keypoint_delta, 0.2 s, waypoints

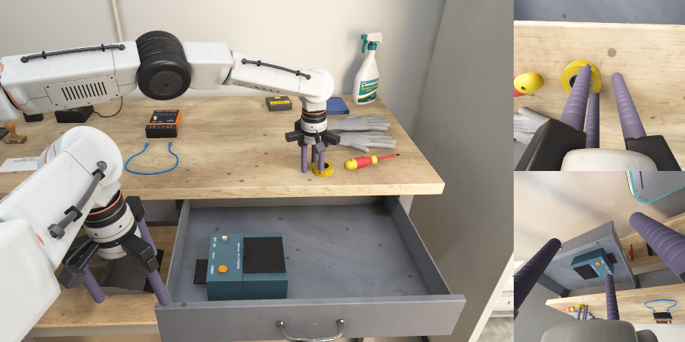R -200 516 446, 13 99 5, -92 14 -37, 115. L 162 600 937, 7 100 2, -96 7 -27, 38. Camera 1516, 0 55 84, 100 0 0

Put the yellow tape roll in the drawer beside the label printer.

R500500500 L500502500501499500501499500
